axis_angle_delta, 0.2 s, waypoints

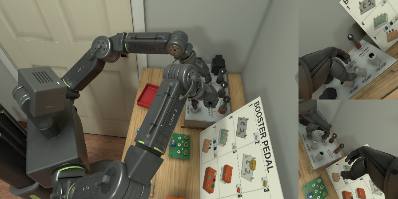R 557 -135 241, 0 0 -100, 100 0 0, 30, tips 13 18 105, 20 60 105, 5 60 105, -9 34 56, -18 33 50. L 633 17 160, 0 0 -100, -85 53 0, 37, tips 13 -14 105, 20 -64 106, 5 -64 105, -9 -34 55, -18 -33 50. Base. Camera 274 -488 809, 18 60 -78, 94 -33 -4

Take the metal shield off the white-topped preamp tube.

right position: 0.1 0.0 0.0; rotation: -0.15 -0.97 -0.18 0.1; gripper: 2.9; thumb: 0.0 0.0 0.0; index: 0.0 0.0 0.0; middle: 0.0 0.1 0.0; ring: 0.0 0.0 -0.1; little: 0.1 0.0 0.0
left position: -0.1 -0.1 -1.2; rotation: -0.06 0.05 1.00 0.3; gripper: 3.7; thumb: 0.0 -0.1 0.0; index: 0.0 0.1 0.0; middle: 0.0 0.1 0.0; ring: 0.0 0.0 0.0; little: 0.0 0.0 0.0
base: 0.0 0.0 0.0
